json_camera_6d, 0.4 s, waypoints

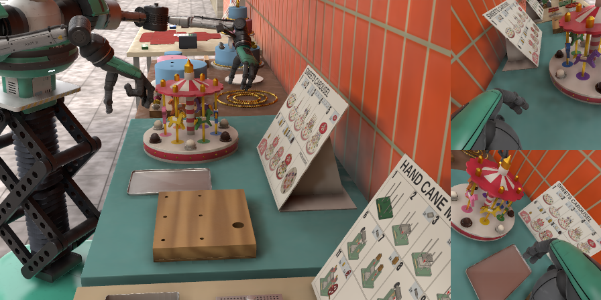R -244 -112 1327, 1 93 37, 86 -19 47, 80, tips 15 -1 125, 24 94 126, 7 95 125, -10 41 66, -21 39 60. L 45 -240 1916, -29 94 18, -52 -31 79, 79, tips 15 1 125, 24 -94 126, 6 -94 126, -10 -40 66, -21 -39 60. Base. Camera 573, -1 -93 -37
{"right": {"position": [-0.244, -0.112, 1.327], "rotation": [-0.507, -0.315, 0.802, 0.862, -0.192, 0.470], "gripper": 0.080, "thumb": [0.015, -0.001, 0.125], "index": [0.024, 0.094, 0.126], "middle": [0.007, 0.095, 0.125], "ring": [-0.010, 0.041, 0.066], "little": [-0.021, 0.039, 0.060]}, "left": {"position": [0.045, -0.240, 1.916], "rotation": [-0.803, -0.134, -0.581, -0.522, -0.314, 0.793], "gripper": 0.079, "thumb": [0.015, 0.001, 0.125], "index": [0.024, -0.094, 0.126], "middle": [0.006, -0.094, 0.126], "ring": [-0.010, -0.040, 0.066], "little": [-0.021, -0.039, 0.060]}, "base": [0.000, 0.000, 0.000]}

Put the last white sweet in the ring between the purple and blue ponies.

{"done": true}
